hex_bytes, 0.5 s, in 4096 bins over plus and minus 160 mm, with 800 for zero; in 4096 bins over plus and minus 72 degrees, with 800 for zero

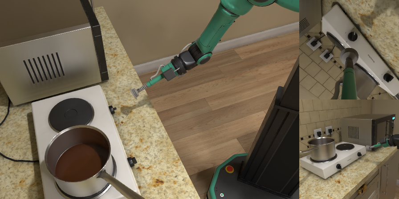R -68 802 705, -85 43 -31, 53 73 -44, 40. Camera 915, -1 76 65, 100 1 0

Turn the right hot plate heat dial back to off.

95C8DEAF2804809959000
